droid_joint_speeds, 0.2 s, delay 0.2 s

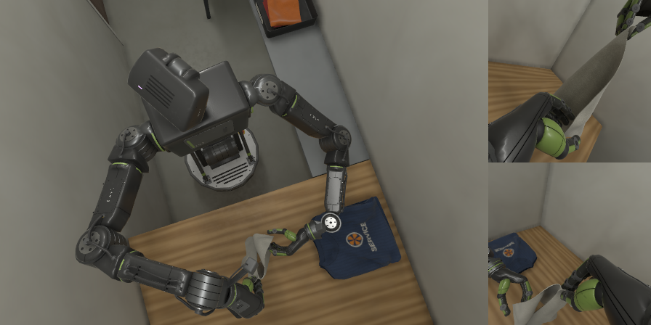R joints 119 28 -89 81 96 -73 49, 555 -50 473, -5 24 -97, 98 21 0, 0, tips 16 38 125, 22 50 126, 7 46 124, -13 47 122, -28 49 109. L joints 62 38 -62 78 135 -58 4, 502 40 265, -57 -75 -33, -80 60 2, 27, tips 15 -26 124, 21 -69 125, 4 -67 125, -13 -68 121, -28 -68 109. Torso joints 444. Base. Camera 323 18 1218, -11 5 -99, 41 91 0

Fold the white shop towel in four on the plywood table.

[0.00, 0.00, 0.00, 0.00, 0.00, 0.00, 0.00, 1.00, 0.000, 0.000, 0.000, 0.000, 0.000, 0.000, 0.000, 0.000, 0.000, 0.000, 0.000, 0.000, 0.000, 0.000, 0.000, 0.00, 0.00, 0.00, 0.00, 0.00, 0.00, 0.00, 0.85, 0.001, -0.019, 0.000, 0.000, 0.006, 0.000, 0.000, 0.017, 0.000, 0.000, 0.017, 0.000, 0.000, 0.017, 0.000, 0.000, 0.000, 0.000, 0.00]
